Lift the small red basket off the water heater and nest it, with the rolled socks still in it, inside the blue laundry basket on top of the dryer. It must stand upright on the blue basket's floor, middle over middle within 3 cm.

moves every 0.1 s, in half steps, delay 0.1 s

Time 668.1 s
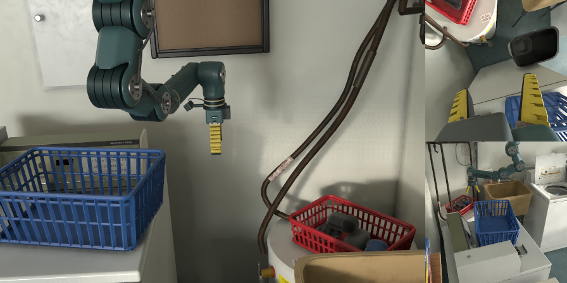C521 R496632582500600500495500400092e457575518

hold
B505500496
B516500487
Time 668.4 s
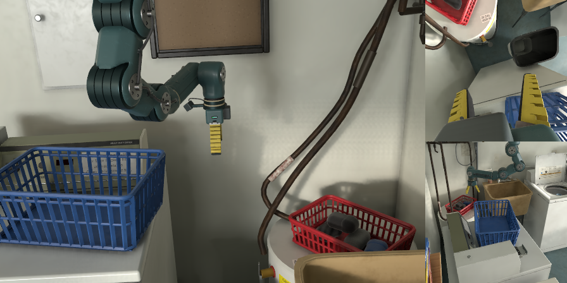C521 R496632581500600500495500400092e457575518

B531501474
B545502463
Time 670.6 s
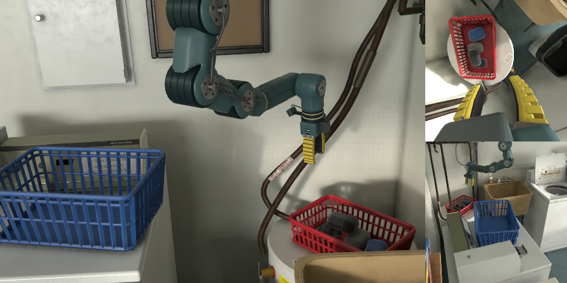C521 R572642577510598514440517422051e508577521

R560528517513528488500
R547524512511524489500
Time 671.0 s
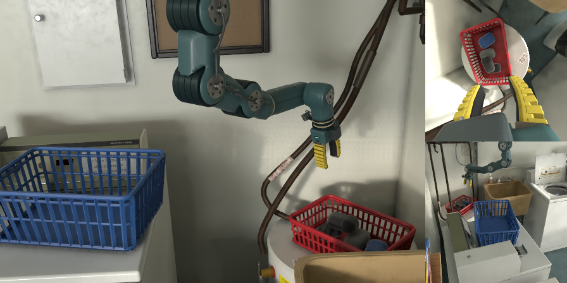C521 R584648580520596519428527436051e512578525

R506502502
hold
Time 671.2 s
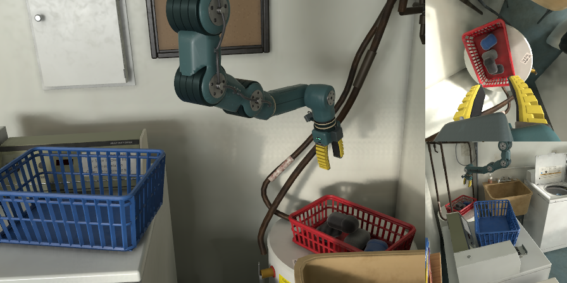C521 R585648580522596519427529438051e513578526

hold
hold
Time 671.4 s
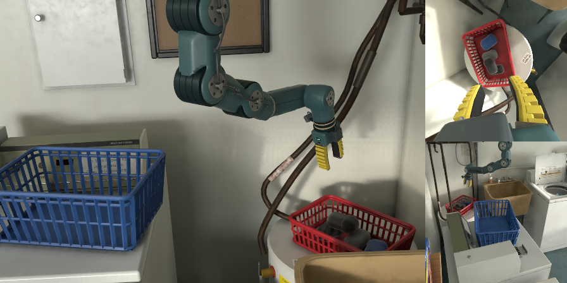C521 R585649580522596519427529438051e513578526

R500506500
R500514500e500512500
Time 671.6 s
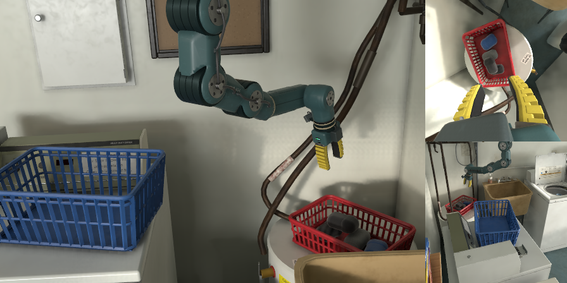C521 R585649580522596519427529438051e513578526

R500524500e501526498
R500534500e499536497
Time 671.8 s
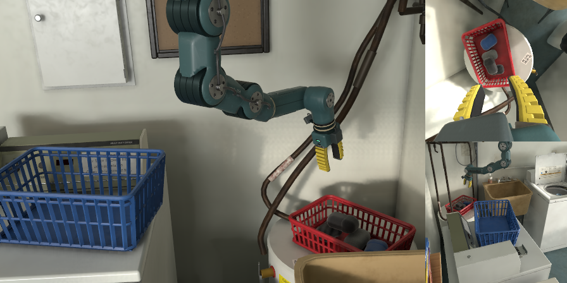C521 R585651580522596519427529438051e513579526

R500542500e500538500
R500548500e502540501
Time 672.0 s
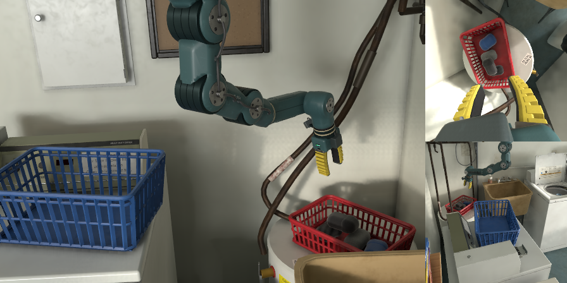C521 R585655580522596519427529438051e513583526

R500548500e500540500
R500542500e501540498
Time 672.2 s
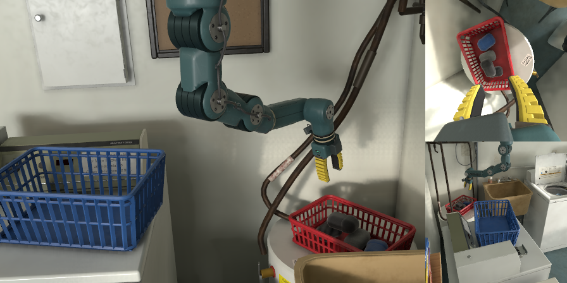C521 R585660580522596518427529438051e513587526

R500536500e499538497
R500536500e501538498
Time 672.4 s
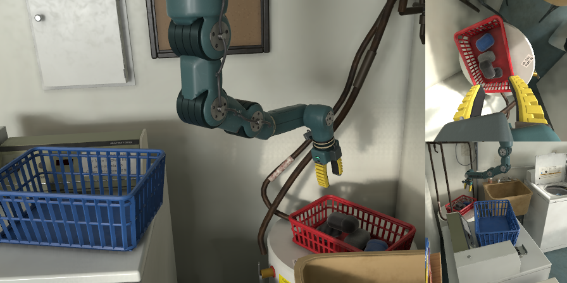C521 R585665580522596519427529438051e513591526

R500538500e501538498
R500538500e500538500
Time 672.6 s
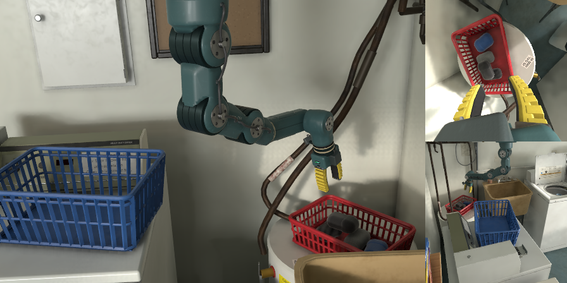C521 R585669580522596519427529438051e513596526

R500536500e501538498
R500536500e501538498
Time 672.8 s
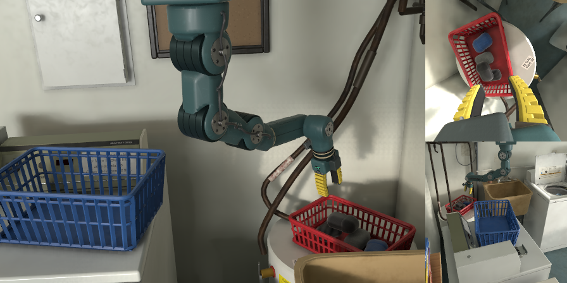C521 R585673580522596519427529438051e513600526

R500536500e500538500
R500538500e500538500
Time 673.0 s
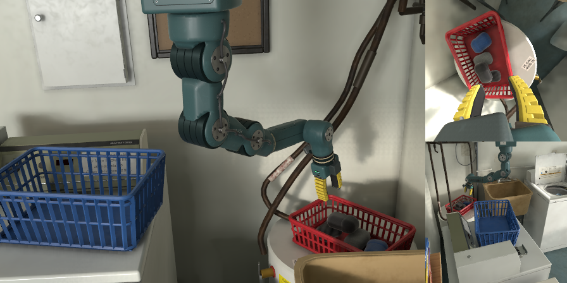C521 R585677580522596519427529438051e513604526

R500538500e500538500
R500536500e500538500
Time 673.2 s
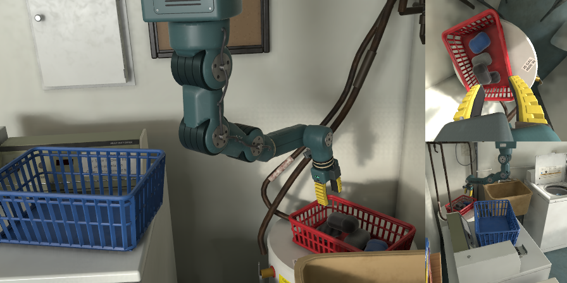C521 R585681580522596519427529438051e513608526

R500536500e500538500
R500538500e500538500
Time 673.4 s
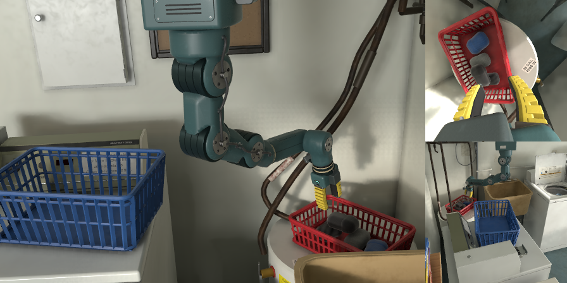C521 R585685580522596519427529438051e513612526

R500538500e500536500
R500534500e500534500
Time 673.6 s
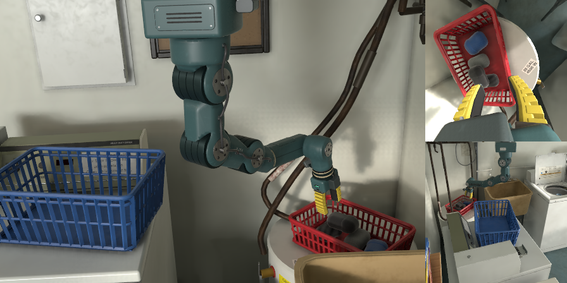C521 R585689580522596519427529438051e513616526

R500534500e500534500
R500536500e500536500
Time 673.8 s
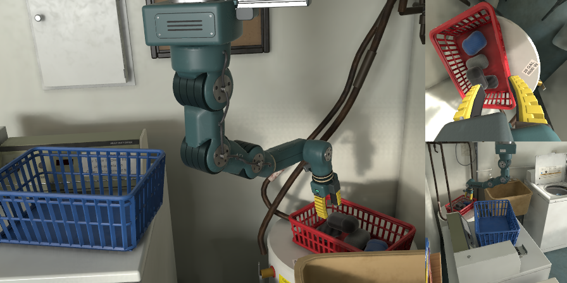C521 R585692580522596519427529438051e513620526

R500536500e500536500
R500534500e501534498
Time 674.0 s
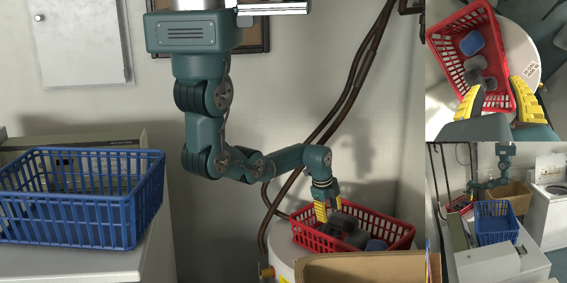C521 R585696580522596519427529438051e513623526

R500532500e500534500
R500534500e500534500
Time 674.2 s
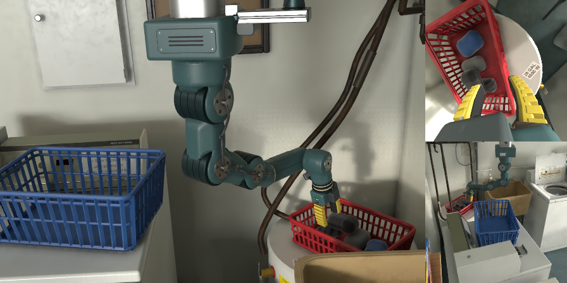C521 R585700580522596519427529438051e513627526

R500530500e501534498
R500522500e499532497
